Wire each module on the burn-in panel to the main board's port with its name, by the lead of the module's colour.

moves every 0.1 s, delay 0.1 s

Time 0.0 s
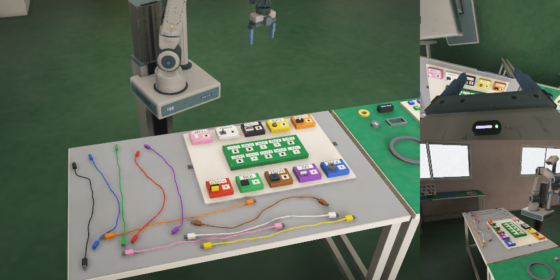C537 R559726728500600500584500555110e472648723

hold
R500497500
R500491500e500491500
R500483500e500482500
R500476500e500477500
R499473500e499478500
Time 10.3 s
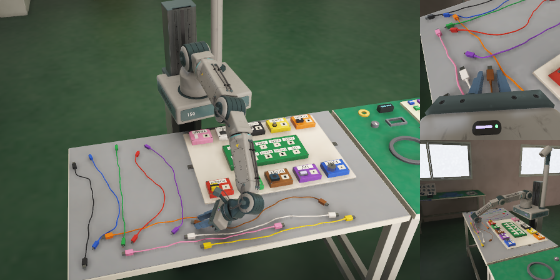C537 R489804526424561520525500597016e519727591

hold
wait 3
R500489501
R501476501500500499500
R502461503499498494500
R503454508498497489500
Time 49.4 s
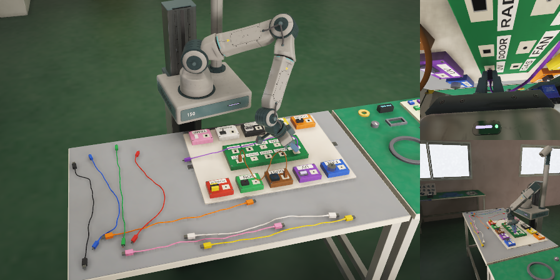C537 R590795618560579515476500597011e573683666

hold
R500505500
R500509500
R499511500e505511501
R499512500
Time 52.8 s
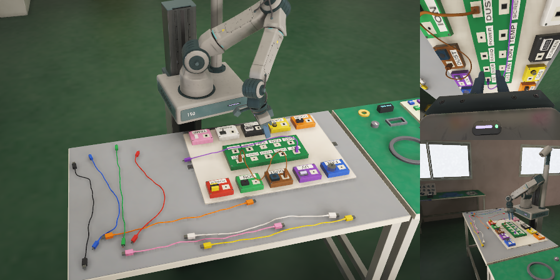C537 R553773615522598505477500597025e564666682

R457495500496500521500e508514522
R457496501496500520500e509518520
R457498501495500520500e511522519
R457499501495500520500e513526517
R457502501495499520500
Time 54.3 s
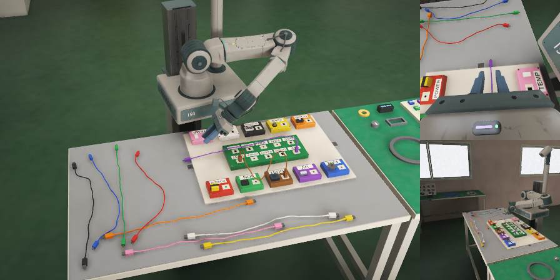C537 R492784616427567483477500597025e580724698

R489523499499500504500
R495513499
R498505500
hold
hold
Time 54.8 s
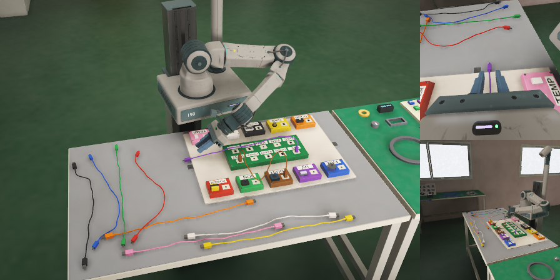C537 R487792616423562482477500597025e579730696

R490504496500502500500
R480510493500504500500
R475518492500506500500
R476523492500506501500
R484521495500504501500
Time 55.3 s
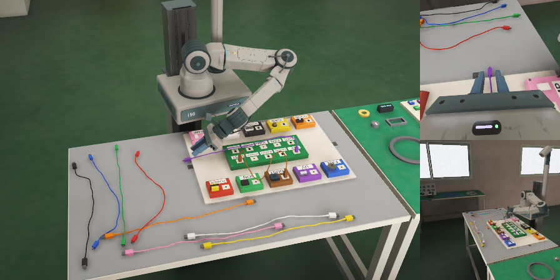C537 R480798613422561486483500599025e580735683

R493515498500502500500
R499507500
hold
hold
R500500500
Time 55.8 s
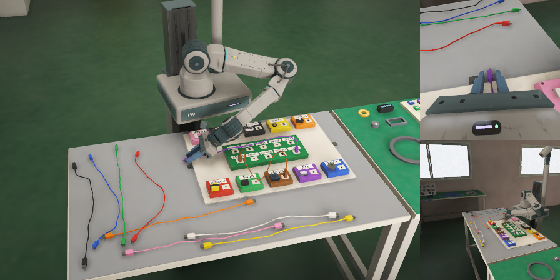C537 R476803612422561489486500599025e580738680

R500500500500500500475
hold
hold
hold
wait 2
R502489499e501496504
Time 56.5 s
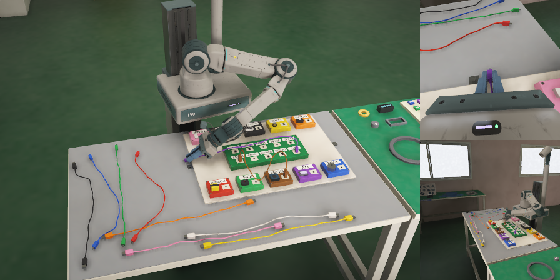C537 R477803612422561489486500599011e580738680

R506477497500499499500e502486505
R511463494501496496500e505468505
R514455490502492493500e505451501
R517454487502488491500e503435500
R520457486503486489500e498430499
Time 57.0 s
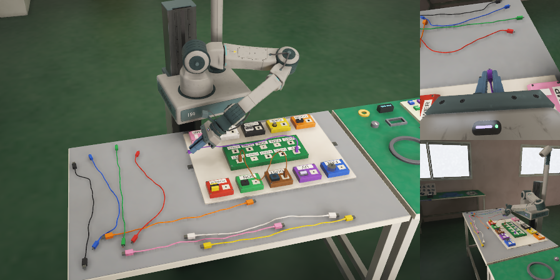C537 R483785608429568482475499597011e581719681

R523461484503485489500e493432501
R526464481504485489500e489437501
R529467479505485489500e486444500
R532471478506485489500
R536477477506485489500
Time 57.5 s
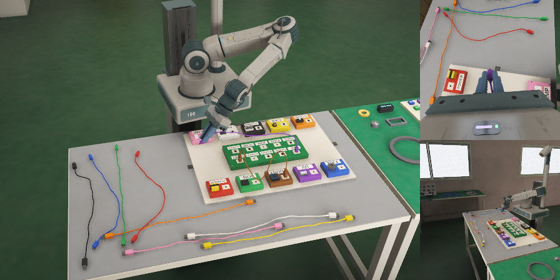C537 R497767599451583472450499587011e575688681

R539481477506485489500
R541486477507485490500
R543490478508485490500
R544494479509485491500
R545497481509485491500
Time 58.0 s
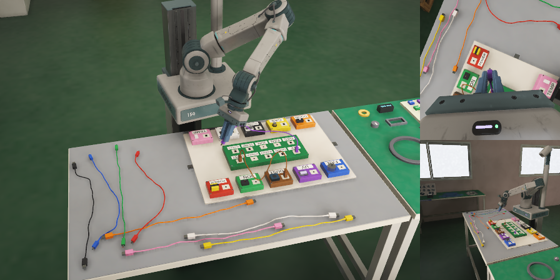C537 R518760587474593474429499570011e568672676

R547500483509485491500
R548500485510485491500
R548500488510485492500
R548500490511485493500
R549500493511485494500e498501481
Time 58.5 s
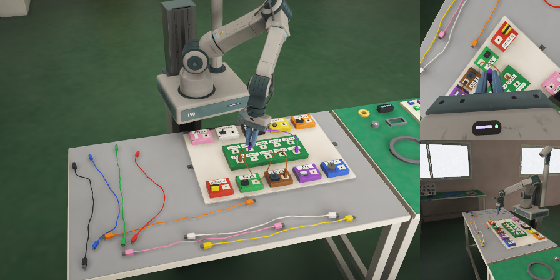C537 R543760580492599487413499549011e564667667

R549500495511485494500e499504481
R549501497511485494500
R549501499512485495500
R550503502512485496500
R550505504512485497500
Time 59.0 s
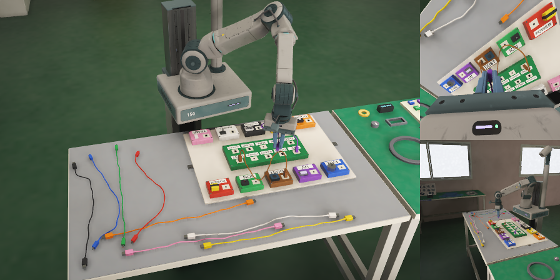C537 R568761579501600508403499524011e564670656

R549509506512485497500
R547512507513486498500
R545518509513486499500
R542523510513485499500
R537530510512485500500
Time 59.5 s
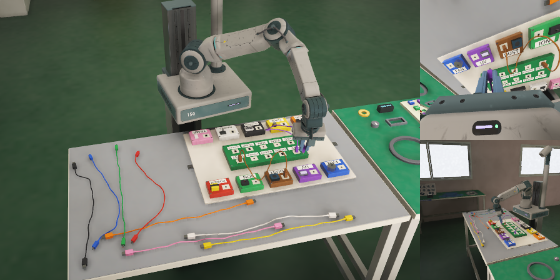C537 R592768583498595530400499497011e566684644

R532535509512486500500
R524540507511487501500
R516540505509490501500
R508534502505494500500
R503524501
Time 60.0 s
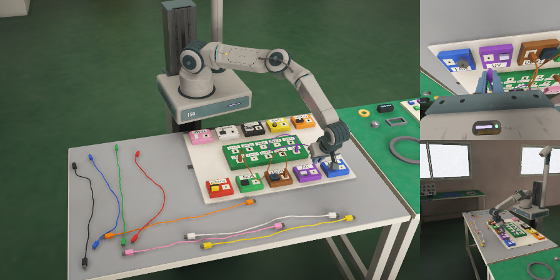C537 R603786586489589545403500477011e567703633

R501512501500500500500
hold
hold
hold
hold
hold
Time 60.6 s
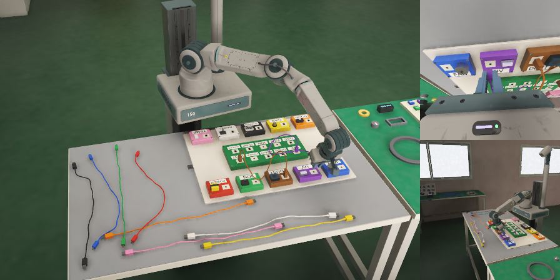C537 R604790586489589545403500477011e567709631

R498505500
R497509500501500500500
R498510500
R500507499
R500506500
R499505500
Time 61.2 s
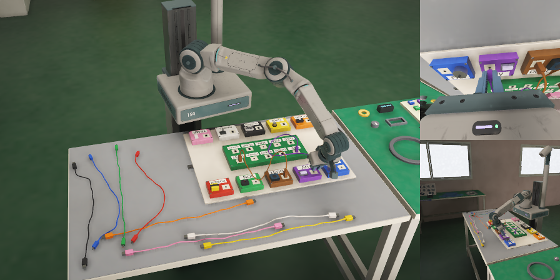C537 R603794586489588546403500477011e566711630

R499504500
hold
hold
hold
R500506500
R500511500
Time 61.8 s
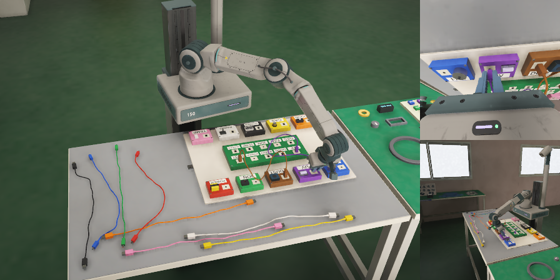C537 R603795586489588546403500477011e566712629

R499514500
R499514500
hold
hold
R499506500
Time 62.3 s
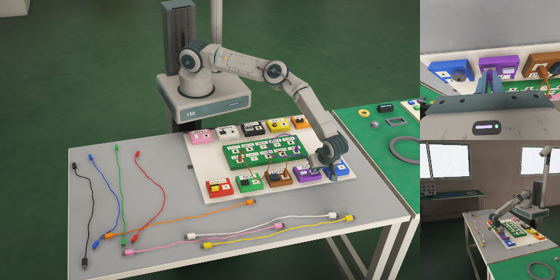C537 R603796586489588546403500477011e566714628

R499500500
R499499500
hold
hold
R500498500
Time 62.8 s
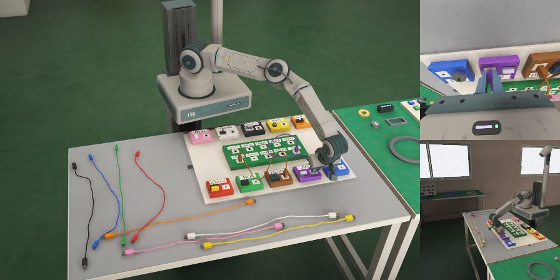C537 R603796586489588546403500477011e566712630

hold
hold
R499498500500500500514
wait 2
R500500500
R500495497
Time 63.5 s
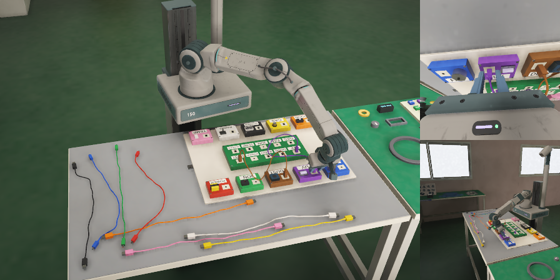C537 R603795586489588546403500477025e566712630

R500485492
R497472484
R491462476499500500500
R480460472496502499500
R470464471492504498500
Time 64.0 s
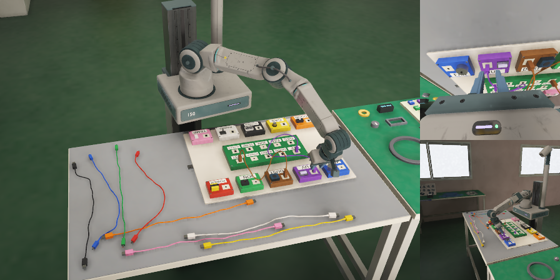C537 R601783579489589545403500477025e562706625

R460472473489506498500
R454479475487506498500
R450486477487506498500e500467517
R447491479487506499500
R446496481487507499500
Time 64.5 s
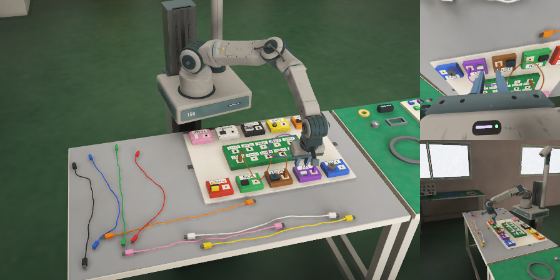C537 R579771565497596527401500487025e561687633

R445498482487507499500
R445499483487506500500
R445499483487506500500
R445500483487507500500
R443499482487507501500
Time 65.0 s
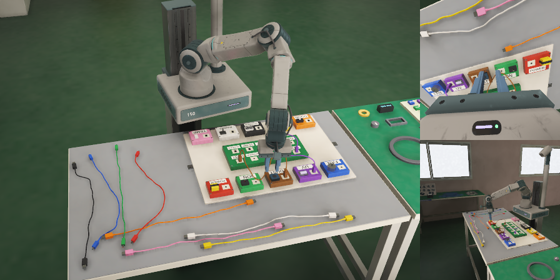C537 R551770556500600504400501499025e557676635

R444500483487506501500
R444499483487506501500e490491494
R443499483487507501500
R444499482487507502500
R444500483486507502500
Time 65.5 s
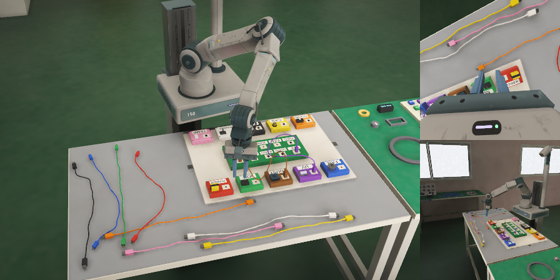C537 R521770547498598481401500511025e551671631

R443500483486507502500
R443499483487507503500e479494483
R443499483487507503500e478496481
R444500483487506503500e477497480
R443499483487506504500e476500478
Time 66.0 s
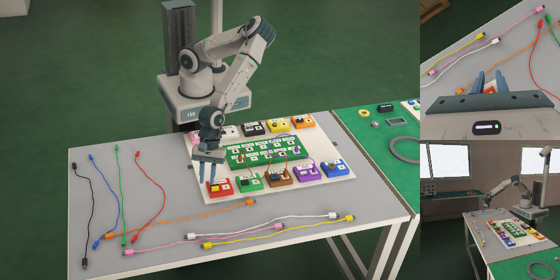C537 R492770539491591459403500523025e540668621

R442501483487507504500e479507477
R444503482487507504500e485517475
R445507481487507504500e492531473
R446512480487507505500
R449518480487506505500
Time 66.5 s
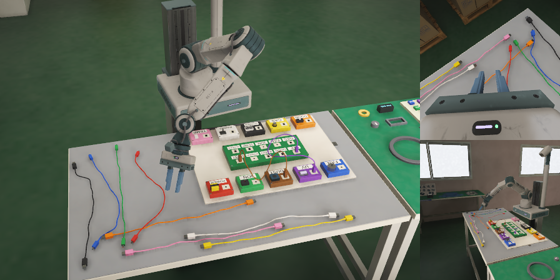C537 R463772529479578441406500534025e532679608

R453525479487506505500
R461532480488506505500
R472537482490505505500
R482535486493504503500
R491527490
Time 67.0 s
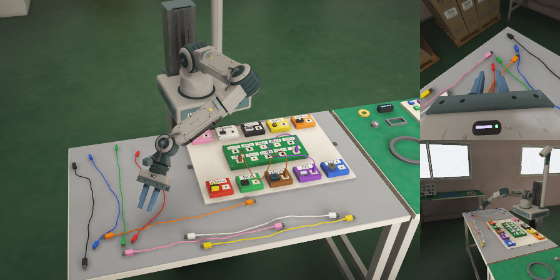C537 R443785520467564431410500543025e531704598

R497517494
R500508498
hold
hold
R497503493500499501496
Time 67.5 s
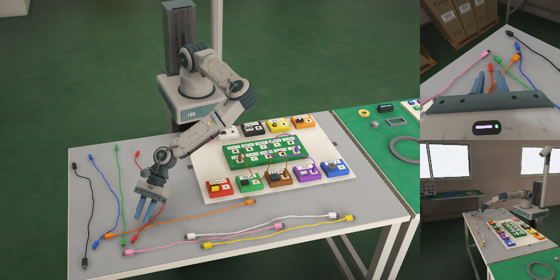C537 R440793518465562430411500545025e529714596

R494506487
R491511482500499500500
R491514481
R492519483500498500500
R494521487
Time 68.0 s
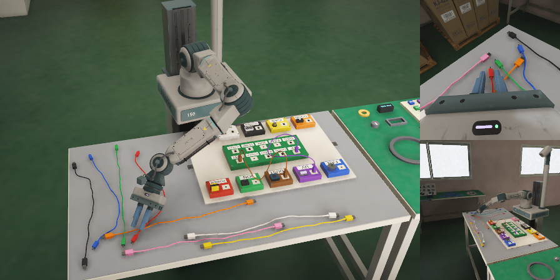C537 R437798510466562429410500543021e522720592

R497517493
R499510497
R500505500
hold
R500500500
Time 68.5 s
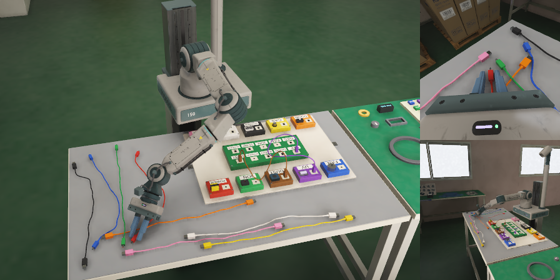C537 R436805508467562429409500542021e520725591

R500499500500500500479
hold
hold
hold
hold
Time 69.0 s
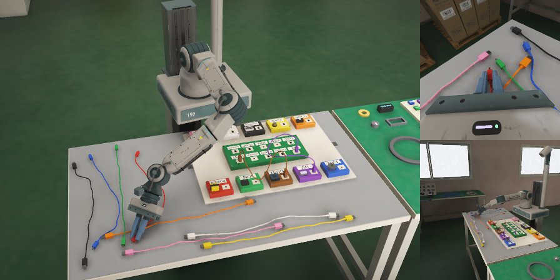C537 R436805508467562429409500542011e520725591

hold
R500488500
R501475501
R504459504504499498500
R508450507508499496500
R513446512511499495500e490419510
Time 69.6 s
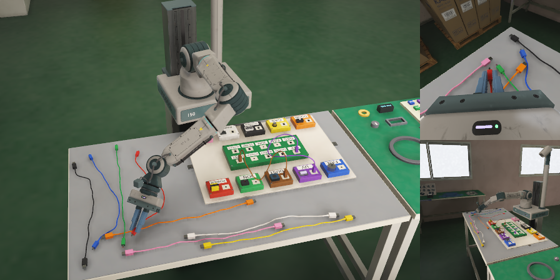C537 R437790509469566432409500541011e519707592

R519450518513499494500e489420517
R528457525515498493500e492426524
R533463530515498493500e501439528
R539472535516498494500e514458528
R543481538516499494500e523472527
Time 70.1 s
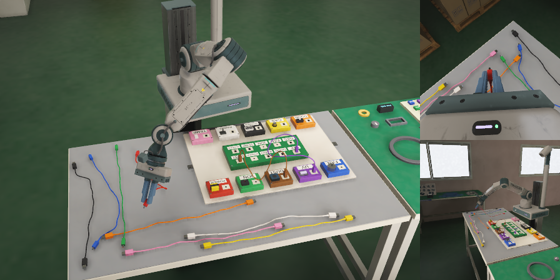C537 R452769522479584449408500539011e519674604

R545491541516499494500e528483525
R546496542516499493500e528489524
R547499543517498493500e527493522
R547501543517498493500
R547502542517498494500
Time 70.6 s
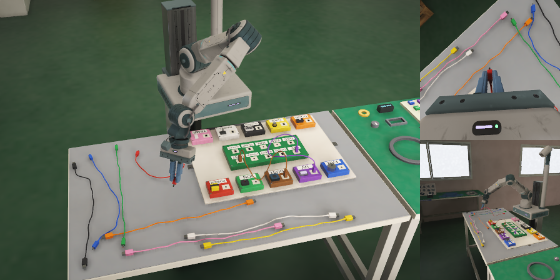C537 R475766543490596474407500536011e532667616

R547502542517499494500
R548501542517499494500
R548501543516498494500
R548501543516498494500
R547501543517498494500
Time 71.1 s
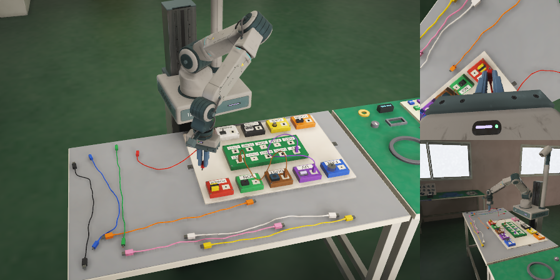C537 R499766565500600501406500534011e542664627

R547502542517499494500e515500517
R548502542516499494500e514501517
R548503542516498494500e513501516
R547504542517498494500
R545508541517498495500
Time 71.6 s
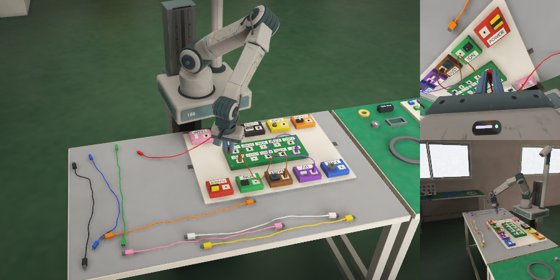C537 R523768586510595530405500531011e548663636

R544513540516499495500
R542521538516499495500
R537528534515499495500
R529536525513499495500e514530487
R520540517510499496500
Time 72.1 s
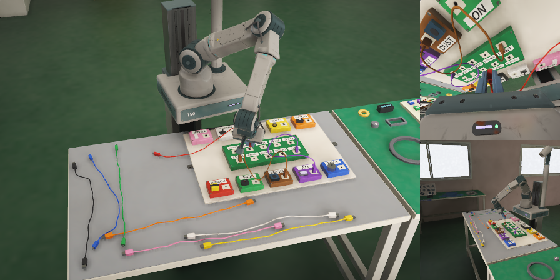C537 R543779604516582554404500529011e554672635

R510535509506499498500
R504524504502500499500
R500512501
hold
hold
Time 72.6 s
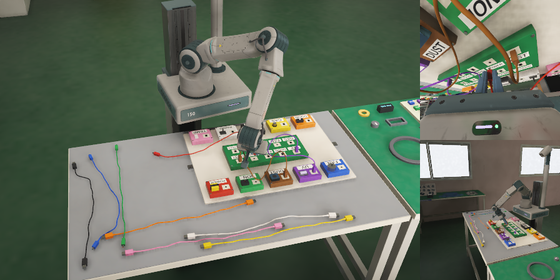C537 R546790607517579559404500528011e557680630

hold
R499504500
R499508500501500500500
R499509500
R499507500
